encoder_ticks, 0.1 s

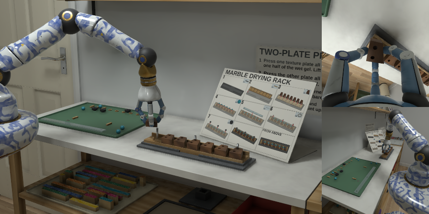R joints 32 53 -39 78 41 61 5, 404 -457 98, 10 0 -100, 9 -100 1, 34, tips 0 -26 146, 24 12 146, -20 11 145. Torso joints 533. Base. Camera -947 -1415 597, 80 54 -26, 56 -83 -1
2412,2648,1599,2931,2518,2740,2103,34,0,-26,146,24,12,146,-20,11,145,533,0,0,2048

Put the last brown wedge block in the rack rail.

2441,2683,1577,2880,2559,2769,2165,19,1,-15,142,12,1,140,-16,9,144,534,0,0,2048
